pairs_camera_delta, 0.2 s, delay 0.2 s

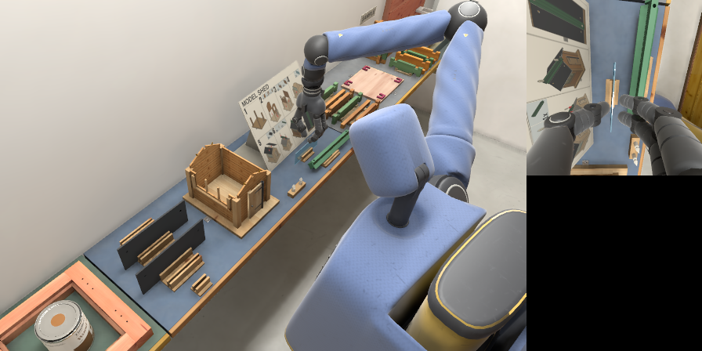R 169 -154 1516, 2 74 67, 78 41 -47, 14, tips 0 -19 177, 15 18 178, -15 17 178. Base. Camera 1066, 2 -71 -70

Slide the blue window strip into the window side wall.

position x=-1 y=+7 z=+9 rotation rx=+0.7 ry=-0.2 rz=-0.2 grip=+1 thumb thumb_x=+0 thumb_y=+0 thumb_z=+0 index index_x=+0 index_y=+0 index_z=+0 middle middle_x=+0 middle_y=+1 middle_z=+0
